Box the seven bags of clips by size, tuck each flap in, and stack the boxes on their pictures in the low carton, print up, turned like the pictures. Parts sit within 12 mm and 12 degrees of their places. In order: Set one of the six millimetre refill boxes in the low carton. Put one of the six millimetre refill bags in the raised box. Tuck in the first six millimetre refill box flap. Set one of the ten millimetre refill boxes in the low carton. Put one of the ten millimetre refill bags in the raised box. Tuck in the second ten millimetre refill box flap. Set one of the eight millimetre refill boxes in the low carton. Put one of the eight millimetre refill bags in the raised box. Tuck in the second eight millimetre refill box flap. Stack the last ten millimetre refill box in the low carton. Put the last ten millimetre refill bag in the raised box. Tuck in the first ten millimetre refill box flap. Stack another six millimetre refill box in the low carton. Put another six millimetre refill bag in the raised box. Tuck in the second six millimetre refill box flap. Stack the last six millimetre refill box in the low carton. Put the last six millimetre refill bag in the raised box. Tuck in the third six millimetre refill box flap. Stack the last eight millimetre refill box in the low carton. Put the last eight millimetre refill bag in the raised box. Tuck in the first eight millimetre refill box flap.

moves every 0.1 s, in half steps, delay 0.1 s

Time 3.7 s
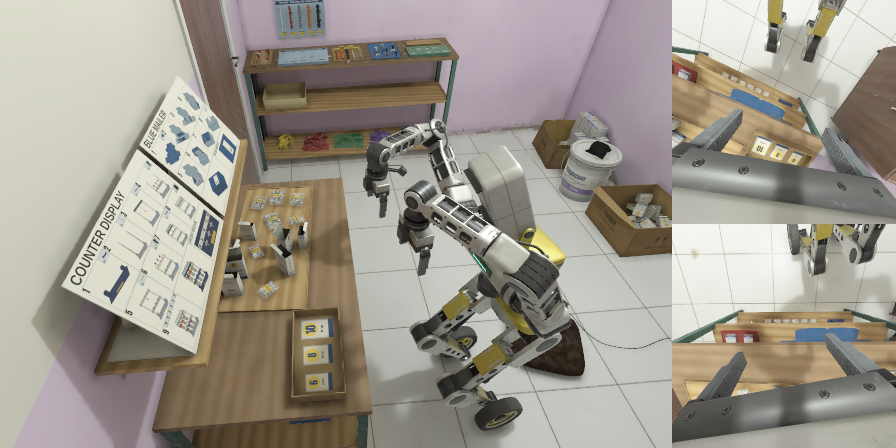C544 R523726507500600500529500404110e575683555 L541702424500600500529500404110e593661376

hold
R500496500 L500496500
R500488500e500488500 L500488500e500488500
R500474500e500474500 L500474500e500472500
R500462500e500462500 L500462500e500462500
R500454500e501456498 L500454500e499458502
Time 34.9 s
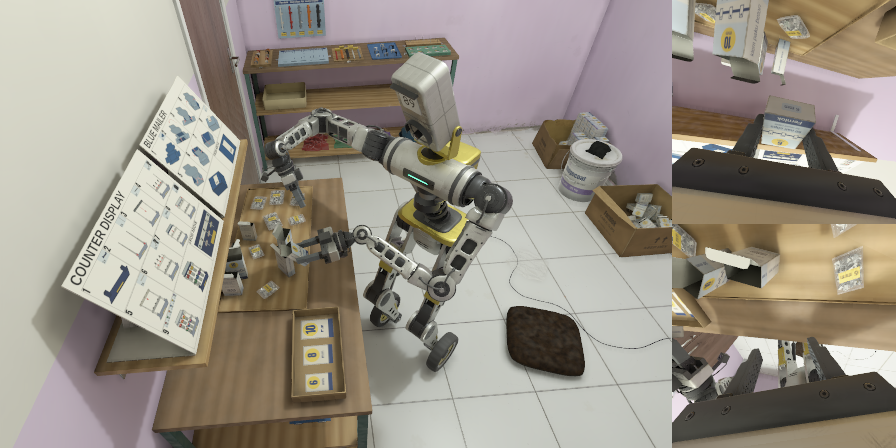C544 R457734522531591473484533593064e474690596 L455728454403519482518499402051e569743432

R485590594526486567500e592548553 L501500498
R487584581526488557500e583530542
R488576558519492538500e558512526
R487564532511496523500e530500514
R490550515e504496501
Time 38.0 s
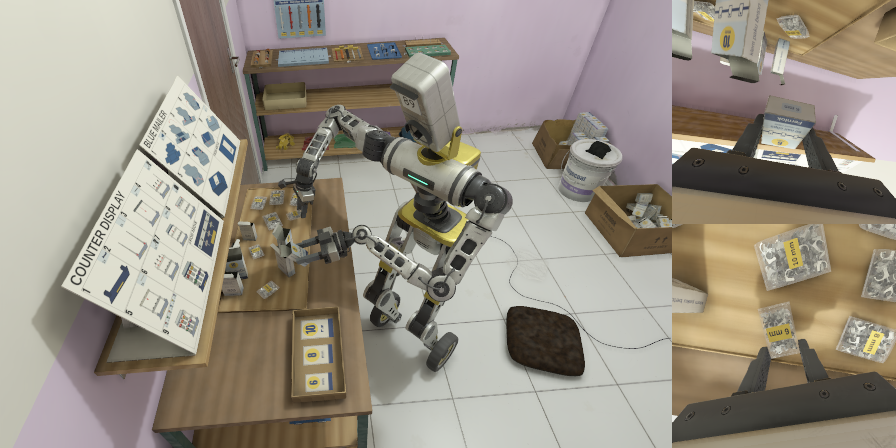C544 R450760539482598494459498591040e490693607 L456728453403518481519499402051e568743432

R488406428518414520500
R486416416522402525500
R487426410526400526500
R487430408530402526500
R485434406533402526500
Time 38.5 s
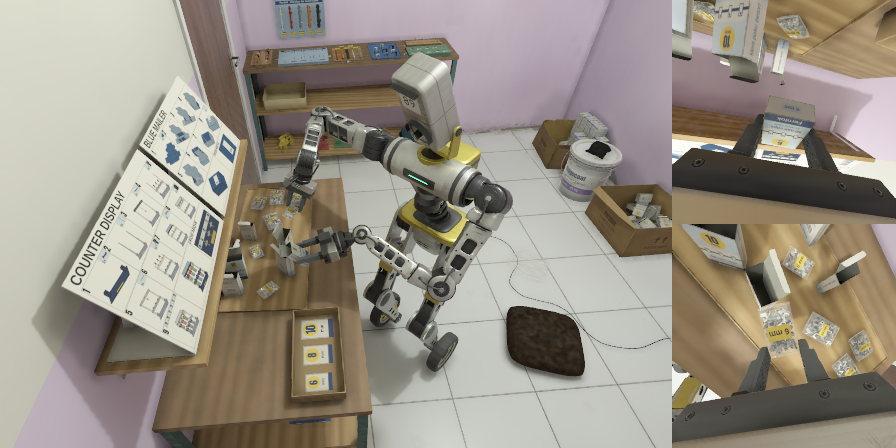C544 R447736518468594492409471529040e475688596 L456728453404518481519499402051e568743432

R485438404536404525500
R484440401539406528500e441446400
R486442399544406528500
R486442399546408528500
R487446398549410527500
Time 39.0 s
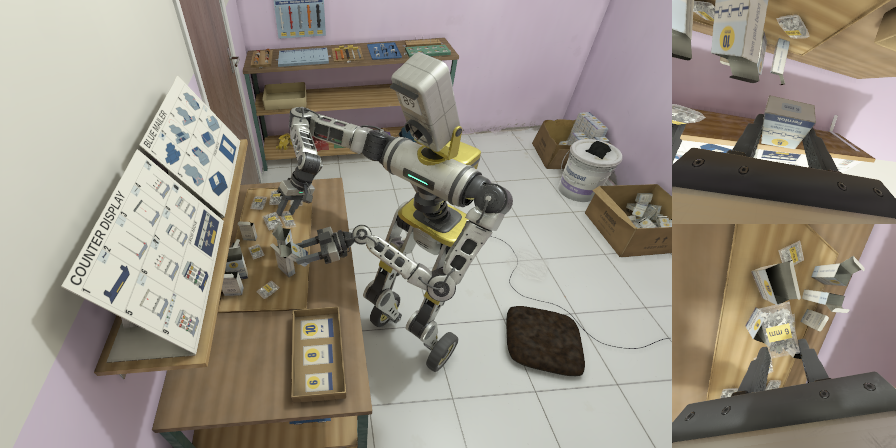C544 R443720492452587491434458438040e457675571 L456728453404518481519499402051e568743432

R485448396551412529500
R486450392554414528500
R489454391554420528500e508448395
R492466397541442522500e513460402
R495480411525466513500e514478414
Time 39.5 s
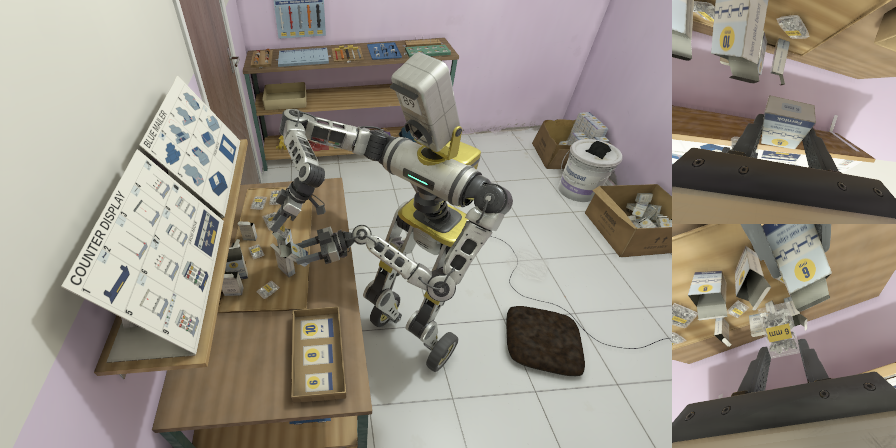C544 R440706460438578489511495401040e455660536 L456729453404518481519500402051e568743432

R499500436511484505500
R502512460
R501512481
hold
hold
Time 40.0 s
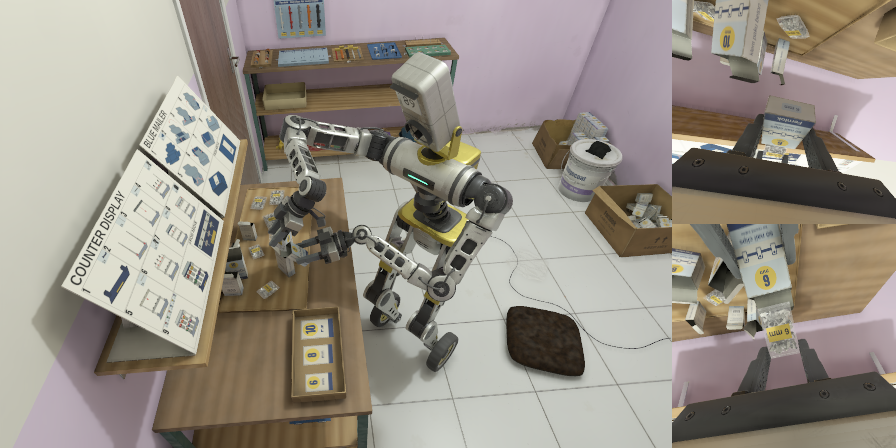C544 R440707450437577489518500402040e457660526 L456728453404519481519500402051e569743432

hold
hold
R504512501
R509524504
R518532505
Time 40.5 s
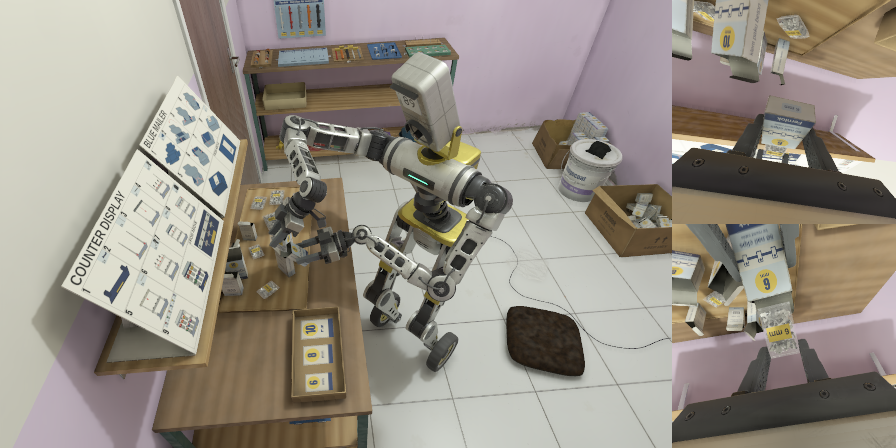C544 R441709451437577488518500402040e456661526 L456728453403519481519500402051e569743432

R525534506
R531538505
R531536505
R521526505
R510514503500500500510
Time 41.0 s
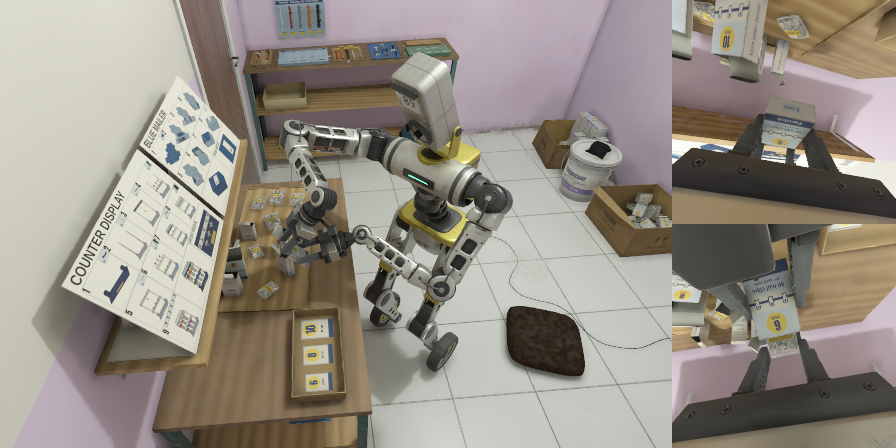C544 R447718452437577488518500402040e456664525 L456728453404519481519500402051e569743432

R504506501
hold
hold
hold
hold
R498496499501500491500
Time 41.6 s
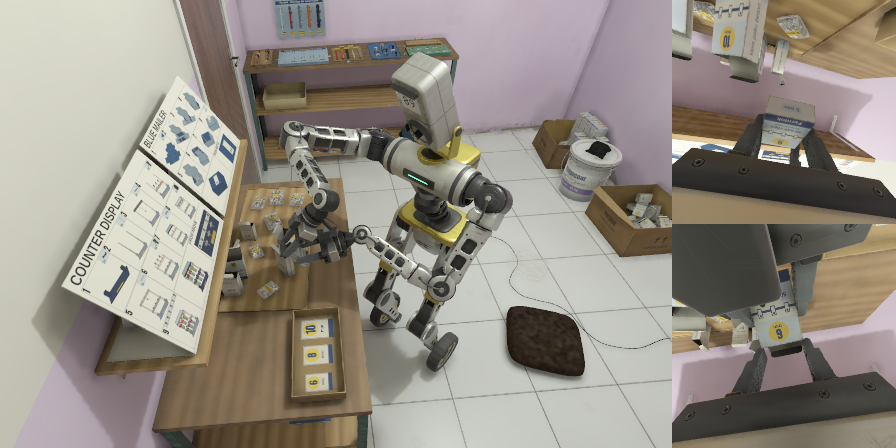C544 R448719452437577488518500402050e456664524 L456728453403519481519500402051e569743432

R494494498503500478470
R488490499506500460500
R484486498510500444500
R481486496513498433500
R479490495514498429500 L500500500
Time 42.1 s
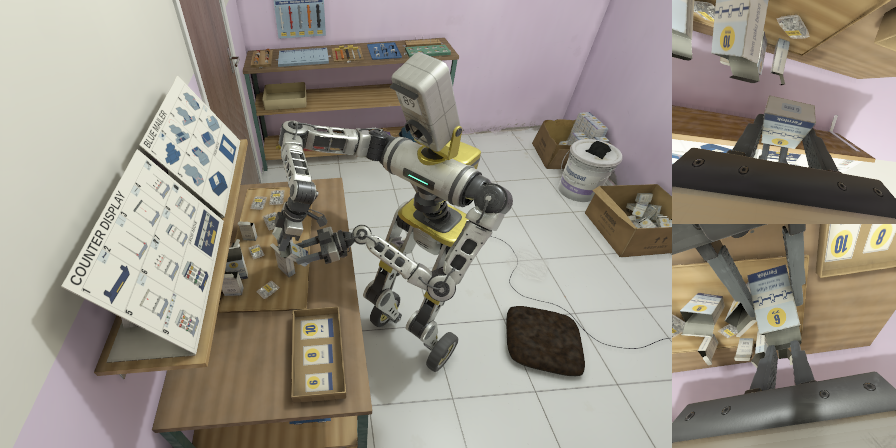C544 R445716452473596495518500402020e455666526 L456728453404519481519499402051e569743432

R477500494511500432500
R477514494510500441500
R476530495508500457500
R479538495504500473500
R496534499502500487500
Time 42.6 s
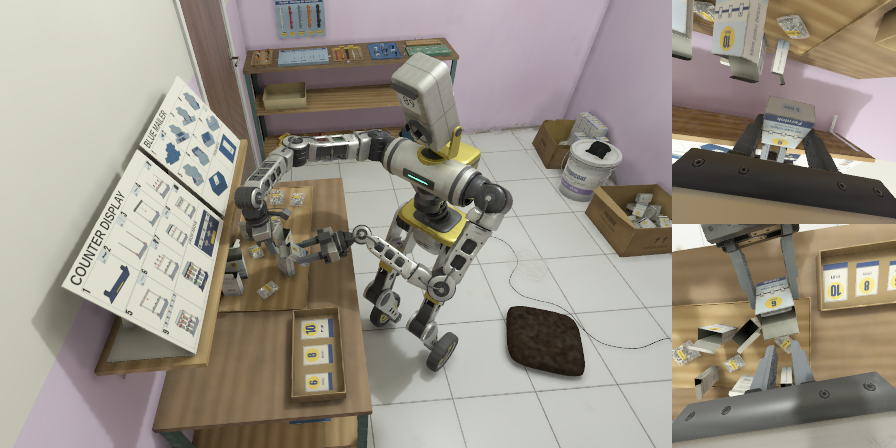C544 R439721450521598503519499402020e457674514 L456728453404519481519500402051e569743432

R512522504
R521498505
R525476506
R530472506
R534482507
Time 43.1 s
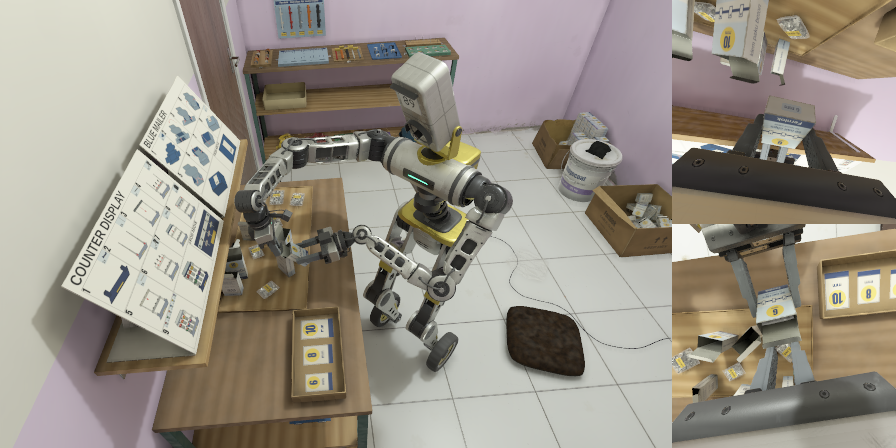C544 R444720451522597504519499402020e456674516 L456729453404519481519499402051e569743432

R530496506
R525508506
R515510503
hold
hold
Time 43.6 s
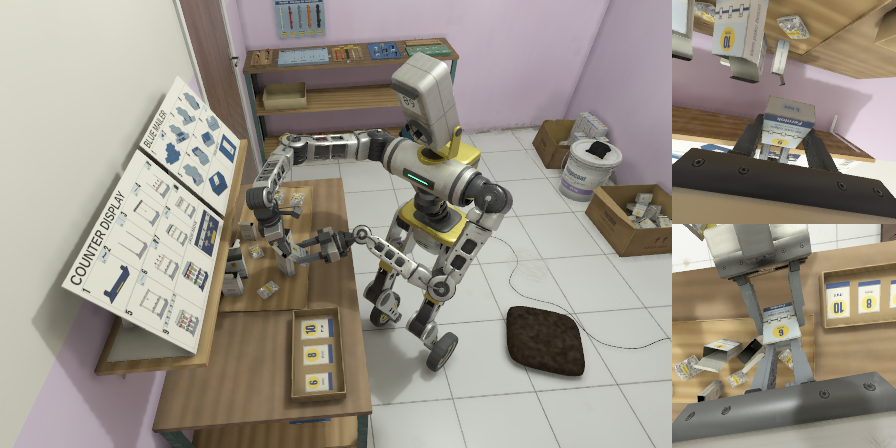C544 R450720452522598504519499402020e454674520 L456729453404519481519499402051e569743432

R492490497
R480478498500498500540 L500498497
R469468505499494502540 L502496484
R466468520497488505540 L506494467500500497500
R470484552492474511533 L511490436501502488500
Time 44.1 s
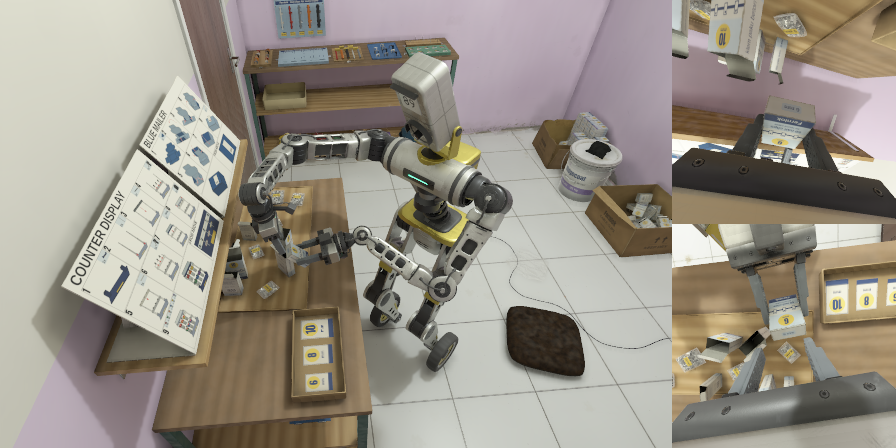C544 R445715453521598504522499402061e455672519 L456728451404519481519499402051e569742431

R478508583490458517500e480498598 L517488407502502480500
R487540591491448520500e482512612 L521496387504502471500
R493564579492448521500e488526600 L524504380505504465500
R497578552496458517500e494530567 L525512375506504460500
R499576526497472510500 L525522378506504460500
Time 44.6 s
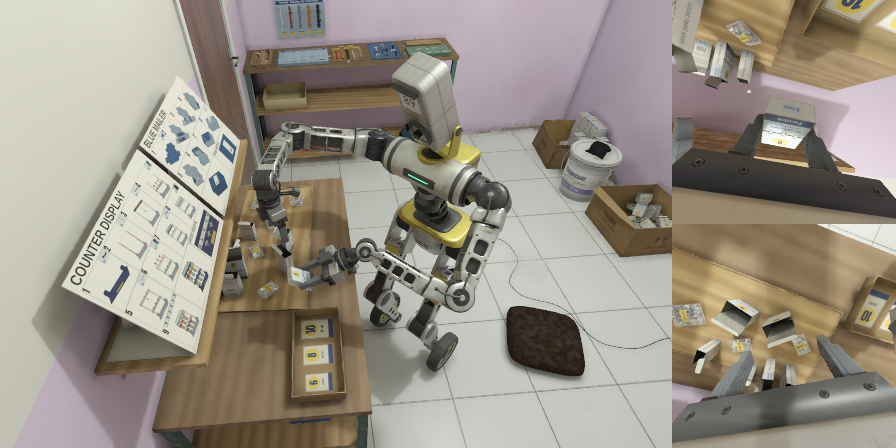C544 R441726474502600500561499421088e451676544 L462728420412546485516498401051e575726408

R500562507499486504500 L525530381506506460500
R500542500 L525538381506506460500
R500522500500500500500 L526546384506504460500
L527556389505504462500
L526562398505506465500
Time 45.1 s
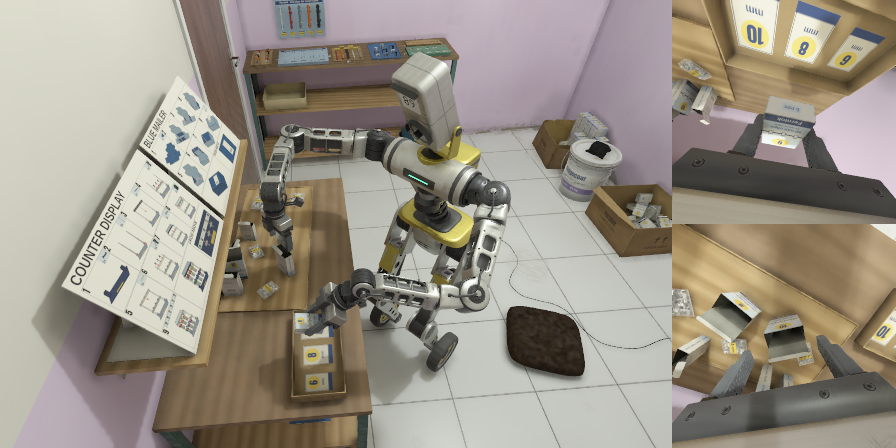C544 R441736475500600500566500425088e451679546 L468737391431572491511498401051e577714400

L523568409504506466500
L518568427503504475500
L514568446502502484500
L509558467
L502544487
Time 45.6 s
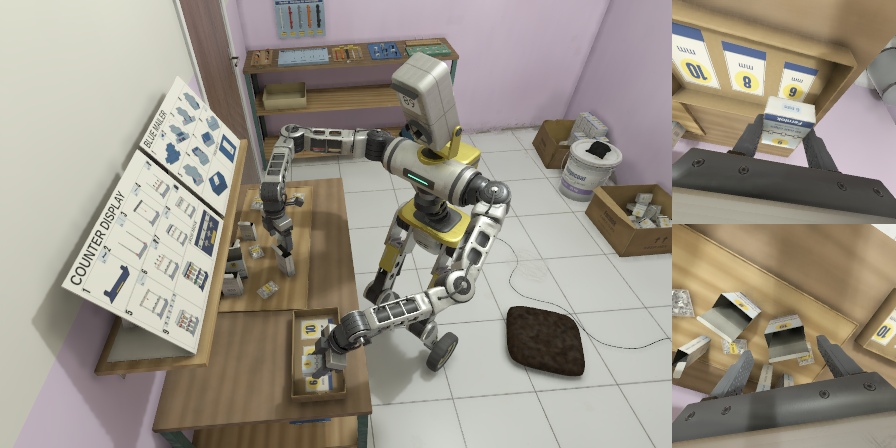C544 R441736475500600500566500425088e451679546 L473756371449586497507500400051e566709404

L500526497
L500510500
hold
hold
hold
R500522497 L502518497
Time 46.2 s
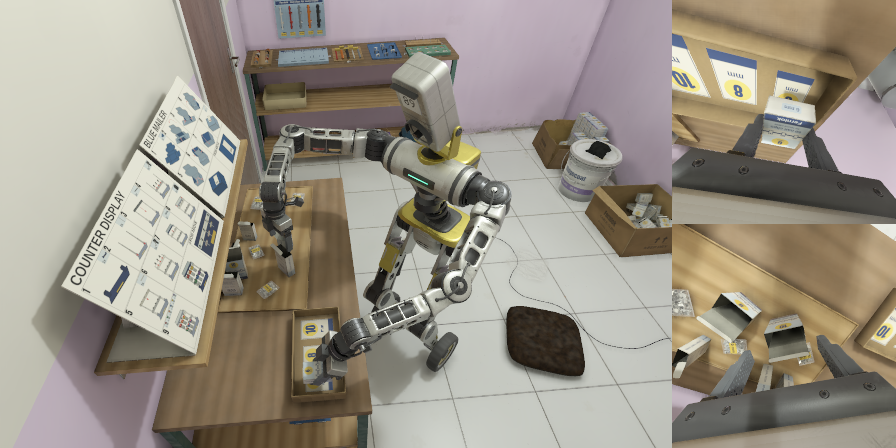C544 R441736475500600500566500425088e451679546 L473759370449586496507500400051e566710405

R501544496 L503538495
R500560497 L501550498
R500560497 L500548500
R500544500 L502536501
R500526500 L500520500
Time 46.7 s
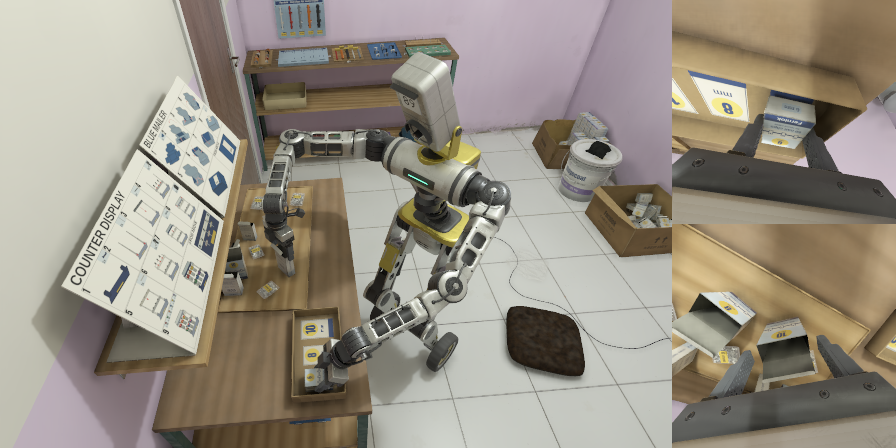C544 R441749474500600500566500425088e451685545 L474770370449586496507500400051e564714408

hold
L500502500
hold
R500500500500500500477 L500500500501498498507
L500500500
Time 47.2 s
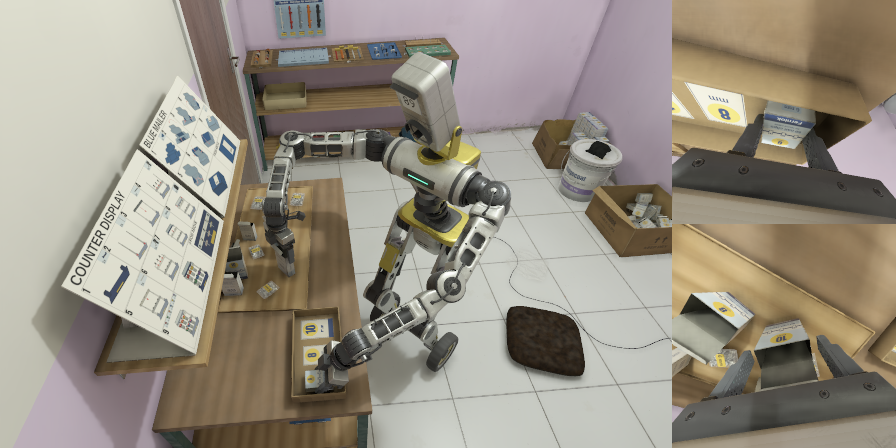C544 R441750474500600500566500425088e450685545 L474771370449586496507500400053e563714408

L500500500500500500500
hold
hold
hold
R500484500 L509486501
R503466500500502497500 L518468503
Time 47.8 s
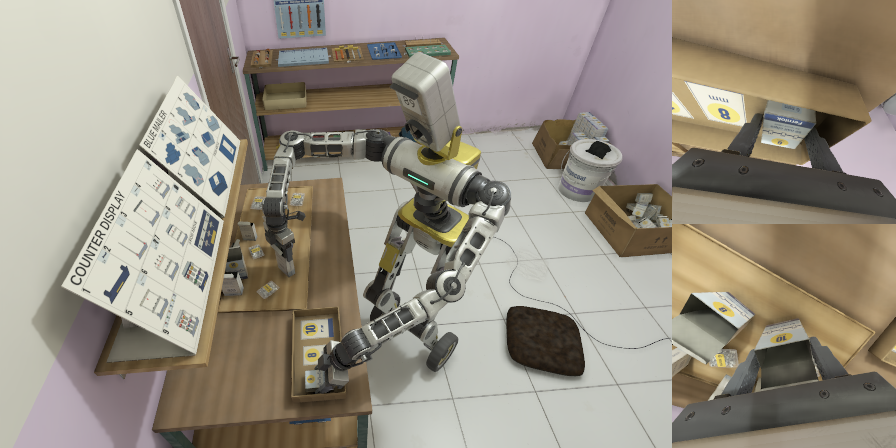C544 R441751474500600500566500425067e451685545 L474771370450586496508500400058e563714408

R512446496496520488500 L526454508
R522436493494542474500 L531448522500500500530e559498466
R536438491495558462500e501484508 L533446550e566498466
R547448489499566453500e501490508 L532444579
R555456488504570449500 L530448602
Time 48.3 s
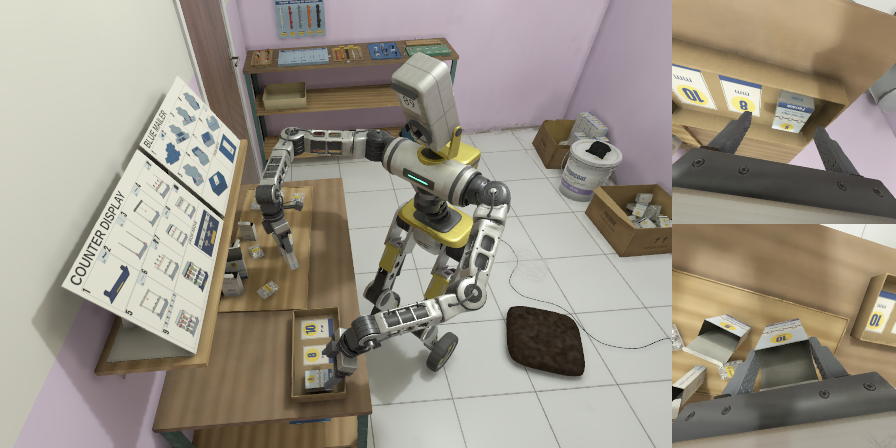C544 R445737473517598494543488410067e451682547 L481759375450586495508499400088e577714400

R559460486509570445500 L530450614
R558460484515564444500 L528454620
R552460485517556448500 L525454623502502504500
R540464489514540463500 L519454626506512519500
R529474494511522478500 L509454629509522539500
